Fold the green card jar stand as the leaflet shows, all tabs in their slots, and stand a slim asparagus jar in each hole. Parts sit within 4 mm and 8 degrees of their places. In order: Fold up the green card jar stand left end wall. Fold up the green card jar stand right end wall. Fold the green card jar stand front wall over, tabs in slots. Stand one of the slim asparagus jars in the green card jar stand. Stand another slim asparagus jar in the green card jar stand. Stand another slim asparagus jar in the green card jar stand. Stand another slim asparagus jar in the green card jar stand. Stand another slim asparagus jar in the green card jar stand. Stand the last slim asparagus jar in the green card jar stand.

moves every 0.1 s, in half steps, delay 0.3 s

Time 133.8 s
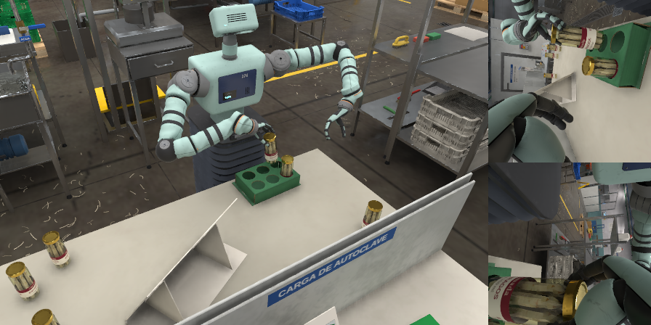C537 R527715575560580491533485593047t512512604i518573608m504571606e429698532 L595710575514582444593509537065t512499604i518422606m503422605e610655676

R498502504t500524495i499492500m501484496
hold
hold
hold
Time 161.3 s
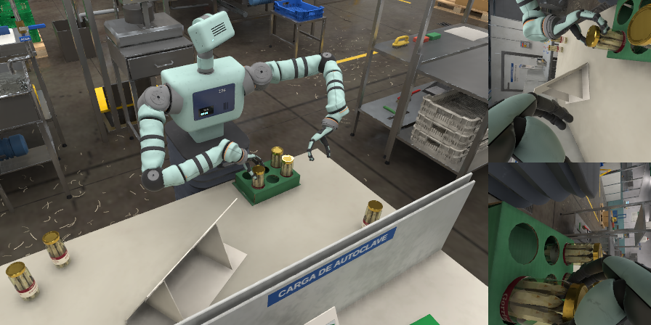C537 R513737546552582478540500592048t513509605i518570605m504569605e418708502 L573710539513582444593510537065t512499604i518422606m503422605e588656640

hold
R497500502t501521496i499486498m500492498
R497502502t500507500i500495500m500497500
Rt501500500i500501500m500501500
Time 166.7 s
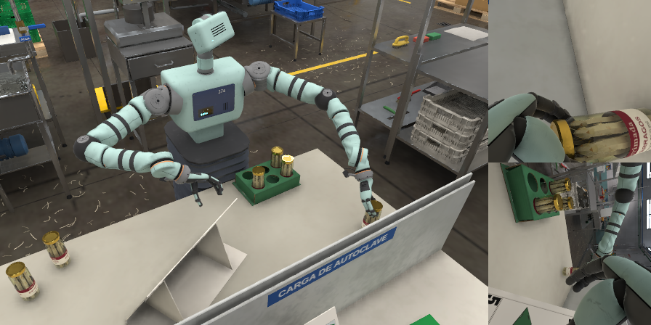C537 R470710480542582461578490562064t513500605i518578606m504578605e366676504 L620739496557580479533502594049t513490605i518428606m503429605e582674590

Lm501512498
L498494504
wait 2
L491464508500506500500
L482432513499512498500e517458527
L473416522499520498500e522452538
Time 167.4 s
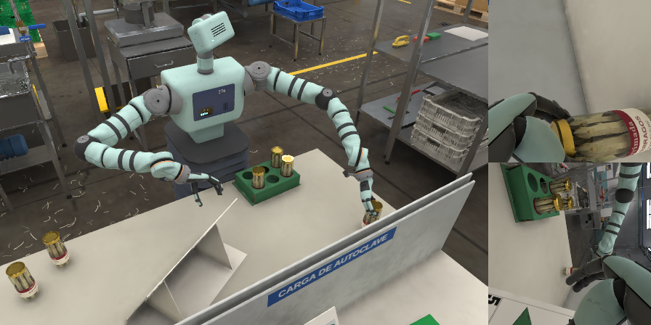C537 R470710480542582461578490562064t513500605i518578606m504578605e366676504 L620738496557580479533502594047t513489605i518429606m503430605e582674590

L466414529499528498500e521460548
L458418534500532496500t500472493i499518497
L451422535500534496500
L446442541501536497500
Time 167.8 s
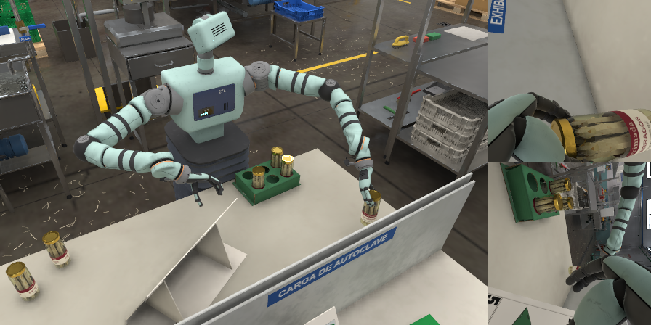C537 R470710480542582461578490562064t513500605i518578606m504578605e366676504 L616726499555579472544501590047t514489605i518429606m504431605e586667596

L439458546499538498500
L433474552499538498500
L426486556500538496500
L423494558500536496500
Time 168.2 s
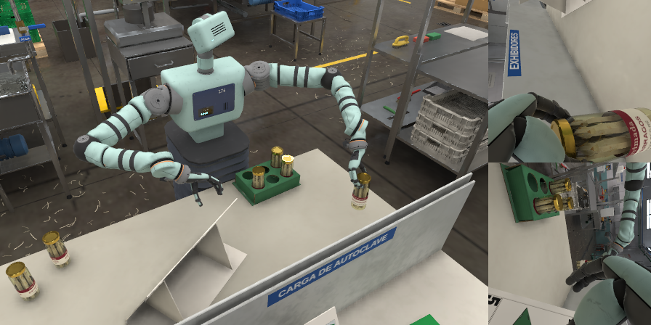C537 R470710480542582461578490562064t513500605i518578606m504578605e366676504 L605712506548577459566499576047t514489605i518429605m504431605e589660609

L423496558499536498500
L422494556499538498500
L421494555501538497500e499492532
L422496552501538497500
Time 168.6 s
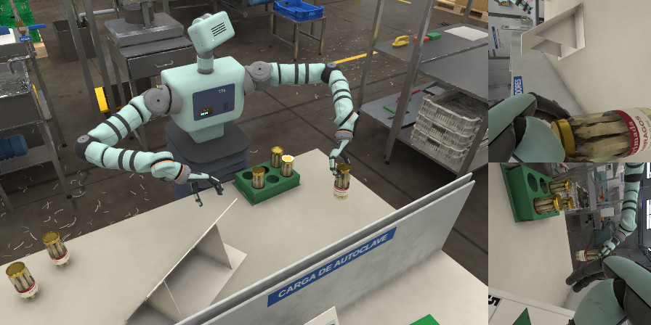C537 R470710480542582461578490562064t513500605i518578606m504578605e366676504 L589710517538575446584497555047t514489605i518429605m504431605e590660622

R498498501 L418496547501538497500
L416496536501536497500
L414496526501536497500
L414496514500538496500t499472494
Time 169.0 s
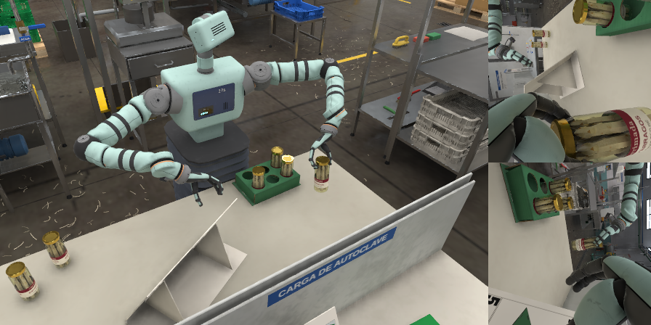C537 R470710480542582461578490562064t513500605i518578606m504578605e367676504 L571710528523574437595495529047t514489605i518429605m504431605e590658630

L417496507498538497500
L424498515499538498500e501512468
L434500530501536497500
L444502554500536496500
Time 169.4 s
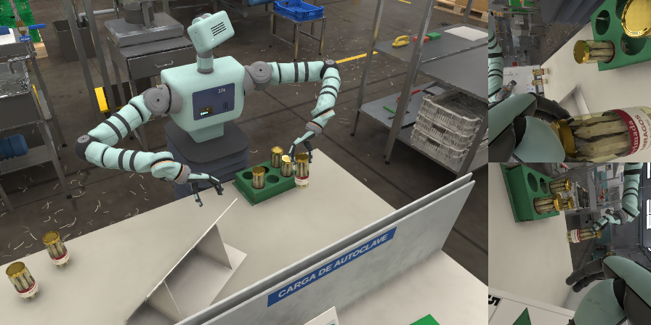C537 R470710480542582461578490562064t513500605i518578606m504578605e367676504 L553710532508574433600492502047t513490605i518429605m504431605e590660629

L453502572500536496500
L456506580501536497500
L460508579501536497500
L466512566501530497500
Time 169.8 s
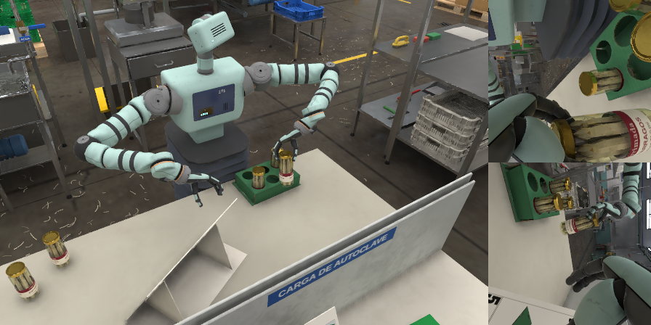C537 R470710479542582461578490562064t513500605i518578606m504578605e367676504 L538712540491574433596489475047t512490605i518429605m504431605e590662627

L472518553501524497500e498498508
L482524535502516499500
L491526520500508500500
L495516510
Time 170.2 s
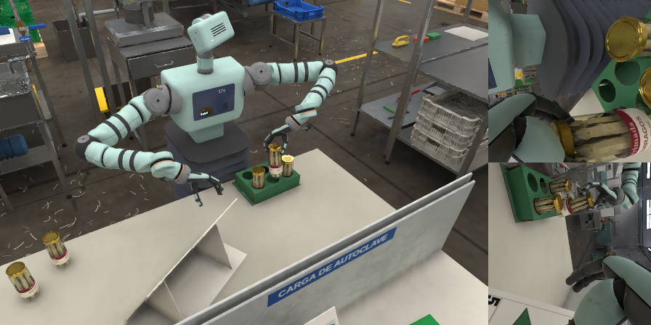C537 R470710480542582461578490562064t513500605i518578606m504578605e367676504 L529715555477574437587486453047t512490605i518430605m504431605e590661633

hold
hold
hold
hold
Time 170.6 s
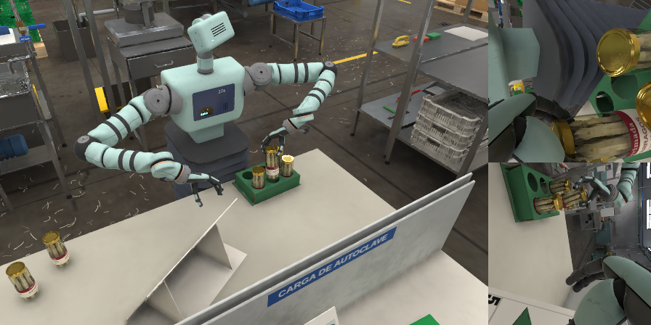C537 R470710480542582461578490562064t513500605i518578606m504578605e367677504 L527720558474574438584486448047t512490605i518429605m504431605e590663633

hold
L501496502
hold
hold
Lt501472493
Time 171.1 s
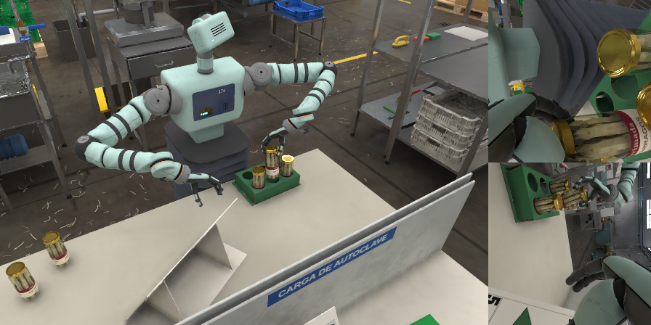C537 R470710480542582461578490562064t513500605i518578606m504578605e367677504 L527720558474574438584486448047t512490605i518429605m504431605e590663633

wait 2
L501500502
L504504500
L504506500
L501506502
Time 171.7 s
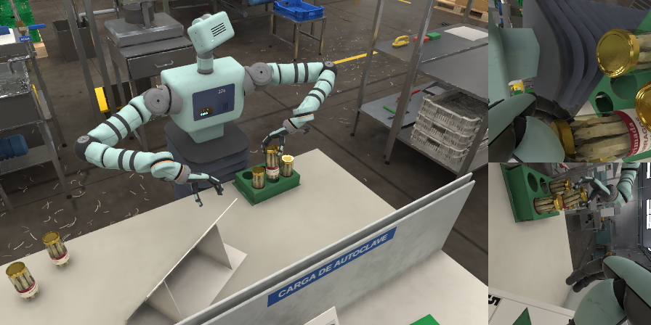C537 R470710480542582461578490562064t513500605i518578606m504578605e367677504 L527720558474574438584486448047t512490605i518429605m504431605e590663633

L499506503
L497502507
L495500510
L496498512
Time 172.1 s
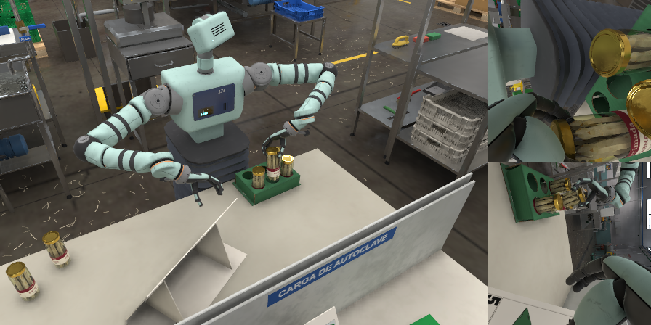C537 R470710480542582461578490562064t513500605i518578606m504578605e367677504 L528722558474574438584486448047t512490605i518429605m504431605e590664633

L498498511
L499502506
L498506501
L500506500
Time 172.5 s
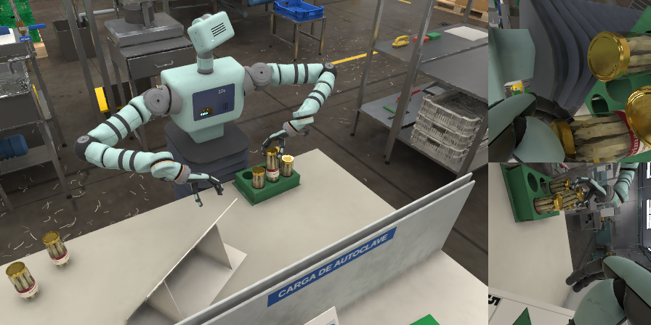C537 R470710480542582461578490562064t513500605i518578606m504578605e367677504 L528723559474574438584486448047t512490605i518429605m504431605e590665634

L500504500
Lt502472493
hold
L499496503
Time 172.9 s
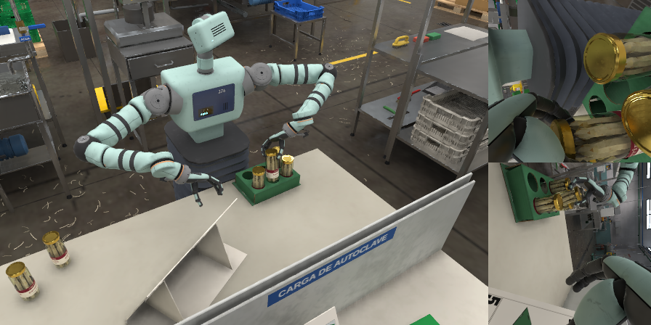C537 R470710480542582461578490562064t513500605i518578606m504578605e367677504 L528725560474574438584486448047t512490605i518429605m504431605e590666634

hold
L501502497504500500500
L504516488514500503500
L507528484518500505500
